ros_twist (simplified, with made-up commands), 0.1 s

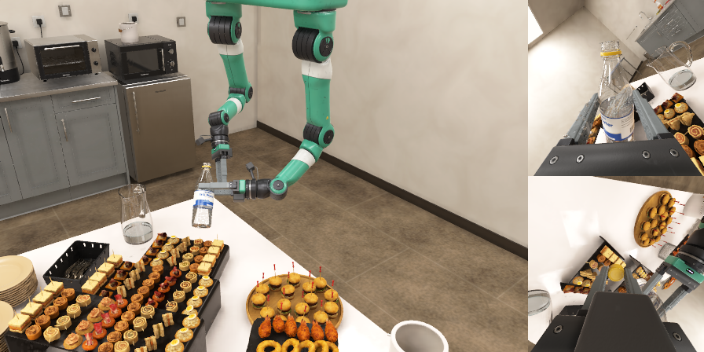R 172 -44 255, 39 49 -78, 16 80 58, 31. L 303 18 307, 70 -71 -1, -51 -49 -71, 60. Base. Camera 1088 1044 994, -65 -62 -45, -69 72 1

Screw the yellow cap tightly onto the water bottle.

right_twist: {linear: {x: 0.035, y: -0.037, z: 0.192}, angular: {x: 0.21, y: -0.39, z: -0.13}}
right_gripper: {position: 0.000}
left_twist: {linear: {x: -0.042, y: -0.030, z: -0.044}, angular: {x: 0.18, y: -0.12, z: -0.01}}
left_gripper: {position: 0.057}
cmd_vel: {linear: {x: 0.000, y: 0.000}, angular: {z: 0.00}}
